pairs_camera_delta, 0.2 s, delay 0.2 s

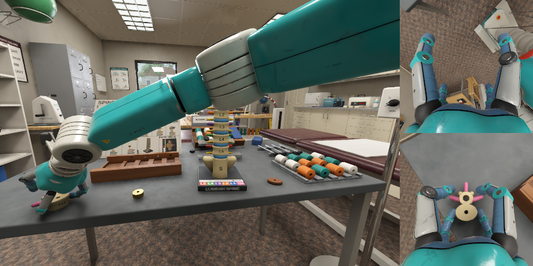R -357 143 367, -66 61 44, 74 43 52, 58, tips 0 -35 123, 32 0 122, 0 37 123, -37 0 123. L -358 -68 31, 0 98 19, 89 -9 44, 126, tips 0 73 123, 73 0 123, 0 -73 123, -73 0 123. Base. Head -27 11. Camera 247, 0 -98 -19

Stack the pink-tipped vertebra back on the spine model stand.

R: position x=+0 y=+0 z=+1 grip=-2 thumb thumb_x=+0 thumb_y=+0 thumb_z=+0 index index_x=+3 index_y=+0 index_z=+1 middle middle_x=+0 middle_y=-2 middle_z=+1 ring ring_x=+3 ring_y=+0 ring_z=+0 | L: position x=+0 y=+0 z=+0 | base forward=+0 left=+0 turn_left=+0.0 | head pan=+0.0 tilt=+0.1
